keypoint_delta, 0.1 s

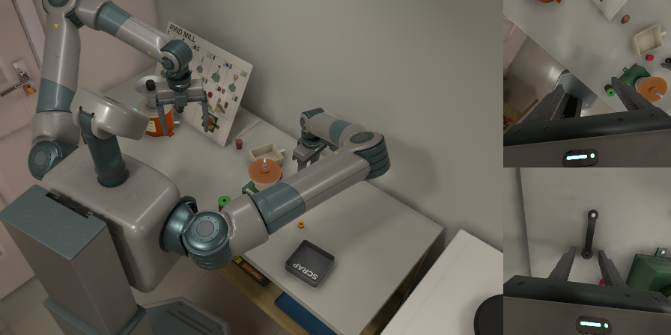R 188 1202 1098, 0 100 0, -69 0 -72, 53. L -206 948 1067, 0 100 0, 99 0 15, 111. Base. Camera 1217, 0 72 69, 100 0 0

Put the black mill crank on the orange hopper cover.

R500500500501501500501501500 L500500500 B500500500
